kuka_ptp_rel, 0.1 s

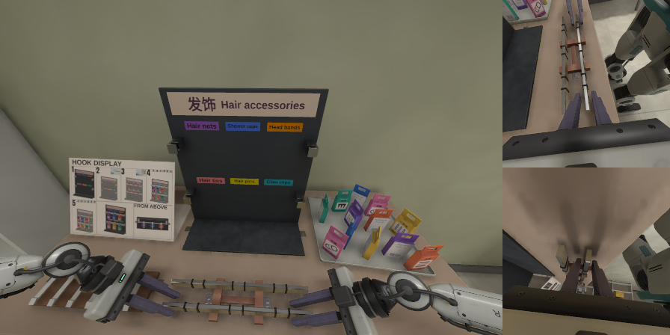R joints 60 67 -101 117 -67 28 -72, 323 -109 29, 2 76 -65, -100 1 -2, 26. L joints 74 80 -108 117 -67 42 -76, 326 222 42, 0 -62 -79, -100 1 -1, 26. Torso joints 355. Base. Head 2 33. Camera 159 3 585, 84 3 -55, 4 -100 0

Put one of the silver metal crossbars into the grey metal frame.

R: PTP_REL {A1 -0.01, A2 -0.08, A3 0.01, A4 -0.08, A5 0.01, A6 0.01, A7 0.01}
R: GRIP(0.1)
L: PTP_REL {A1 -0.01, A2 -0.03, A3 0.00, A4 -0.06, A5 0.06, A6 0.01, A7 -0.05}
L: GRIP(0.0)
